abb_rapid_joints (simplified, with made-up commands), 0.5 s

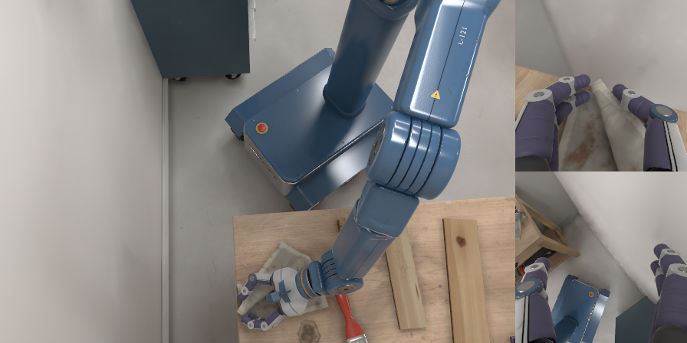R joints 167 32 126 -17 -13 69, 536 -232 1123, 48 33 -81, 40 -91 -14, 126, tips 0 -75 146, 12 74 147, -12 74 147. L joints 90 34 71 116 -45 -70, 649 421 793, 78 -24 -58, -30 -95 -1, 28, tips 0 23 146, 12 -22 147, -12 -22 146. Torso joints 795. Camera 637 442 1721, -19 -26 -95, -81 59 0
T_ROB_R: MoveAbsJ [166.8,31.7,125.7,-17.4,-13.0,69.3], v10, fine, tool0;
T_ROB_R: g_MoveTo 126.1;
T_ROB_R: Set_thumb [0.0,-74.9,145.6];
T_ROB_R: Set_index [11.5,73.6,146.7];
T_ROB_R: Set_middle [-11.5,73.6,146.7];
T_ROB_L: MoveAbsJ [90.2,33.8,71.1,116.0,-45.0,-70.3], v10, fine, tool0;
T_ROB_L: g_MoveTo 28.1;
T_ROB_L: Set_thumb [0.0,23.4,145.7];
T_ROB_L: Set_index [11.5,-21.7,146.9];
T_ROB_L: Set_middle [-11.5,-22.0,146.4];
Set_torso [795.3];

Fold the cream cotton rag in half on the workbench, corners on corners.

T_ROB_R: MoveAbsJ [166.7,31.6,125.7,-17.3,-13.0,69.3], v10, fine, tool0;
T_ROB_L: MoveAbsJ [103.0,38.5,95.1,137.4,-43.9,-100.6], v200, fine, tool0;
T_ROB_L: g_MoveTo 40.5;
T_ROB_L: Set_thumb [0.0,29.2,145.6];
T_ROB_L: Set_index [11.5,-28.3,146.5];
T_ROB_L: Set_middle [-11.5,-29.0,146.4];
